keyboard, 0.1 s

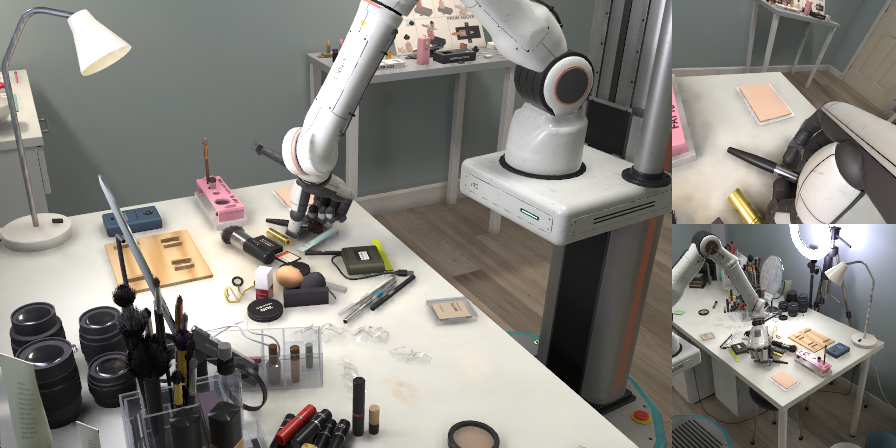R -72 682 1375, -26 96 13, 44 0 90, 11, tips 24 44 155, 25 90 157, 9 62 105, -14 58 93, -30 55 84. Base. Camera 1423, 0 44 90, 100 0 0

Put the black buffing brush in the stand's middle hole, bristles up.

> x4 thumb 0 2 0 index 1 -3 0
